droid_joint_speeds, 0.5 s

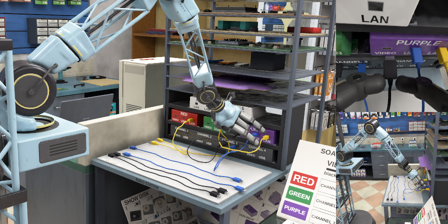R joints 19 48 15 103 31 -18 43, 910 -122 131, 70 -13 -70, -6 -99 13, 12, tips 0 -21 158, 30 95 176, 0 15 161, -30 95 176. Torso joints 630. Base. Camera -443 -999 579, 71 67 -23, 69 -72 3

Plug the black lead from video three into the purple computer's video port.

[-0.01, 0.01, -0.01, -0.01, 0.01, 0.00, 0.00, 1.00, 0.000, 0.000, 0.001, 0.000, 0.000, 0.000, 0.000, 0.002, 0.003, 0.000, -0.002, 0.002, 0.000, 0.000, 0.000, 0.000]
